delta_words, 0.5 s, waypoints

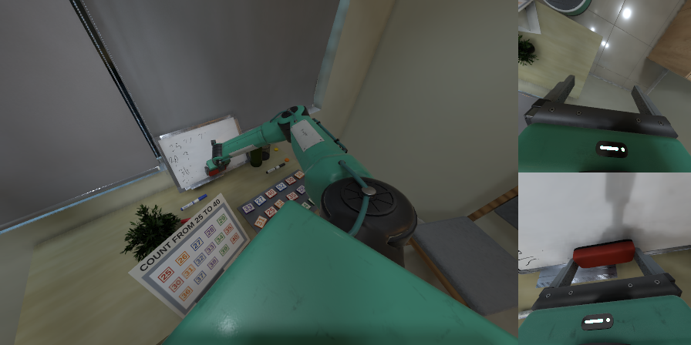R -235 676 697, -29 87 40, 81 0 58, 107. L -663 180 -175, 0 100 0, -64 0 -77, 110. Base. Head -50 45. Camera 1484, 0 71 70, 100 0 0

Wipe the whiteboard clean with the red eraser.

R left 96 up 2 near 65 tipaway 0 close 17 L right 0 B500500500
